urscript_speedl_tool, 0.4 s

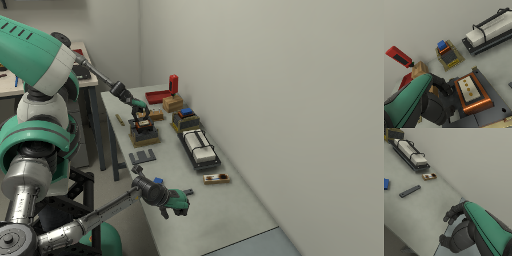R 3 814 618, 0 100 0, 84 0 54, 30, tips 15 25 124, 24 69 126, 6 70 125, -10 40 66, -22 40 59. L -200 918 1290, 5 100 -8, -86 0 -52, 24, tips 13 -29 123, 23 -65 124, 7 -70 125, -10 -43 56, -22 -42 51. Base. Camera 1005, 5 59 80, 100 -8 0

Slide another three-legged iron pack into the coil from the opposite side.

speedl(in_tool([0.000, 0.000, 0.000, 0.00, 0.00, 0.00]), a=5) # right
rq_move(176) # right
set_thumb([0.000, 0.000, 0.000]) # right
set_index([0.000, 0.000, 0.000]) # right
set_middle([0.000, 0.000, 0.000]) # right
set_ring([0.000, 0.000, 0.000]) # right
set_little([0.000, 0.000, 0.000]) # right
speedl(in_tool([0.026, 0.002, 0.002, 0.00, 0.00, 0.00]), a=5) # left
rq_move(231) # left
set_thumb([0.000, 0.000, 0.000]) # left
set_index([0.000, 0.000, 0.000]) # left
set_middle([0.000, 0.000, 0.000]) # left
set_ring([0.000, 0.000, 0.000]) # left
set_little([0.000, 0.000, 0.000]) # left
set_base([0.000, 0.000, 0.000])
